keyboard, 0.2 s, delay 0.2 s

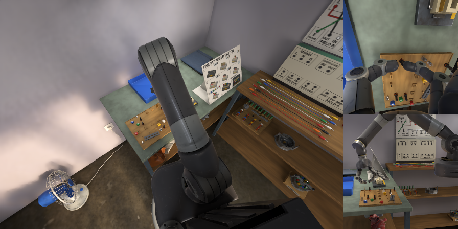R -63 764 633, 10 99 -13, 61 -16 -78, 9, tips 0 -17 158, 30 124 157, 0 15 160, -30 124 157. Camera 830, 0 82 57, 100 0 0

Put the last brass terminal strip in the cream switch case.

> a10 f5 s2
